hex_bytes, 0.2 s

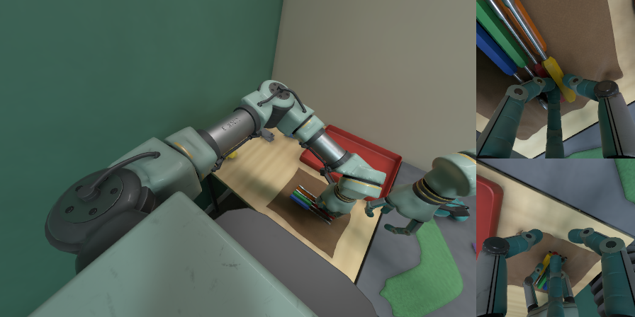R 433 483 170, 0 100 0, -75 0 -66, 40, tips 0 -28 147, 24 14 147, -24 14 146. L 320 554 230, 14 98 13, 70 -19 69, 8, tips 0 19 147, 7 -6 147, -5 -6 147. Base. Camera 588, 0 77 64, 100 0 0

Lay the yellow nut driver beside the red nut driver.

800800800800800800B84800800800800800800800800800800800800800800800FFF8008008008008008007F28007F4800800800
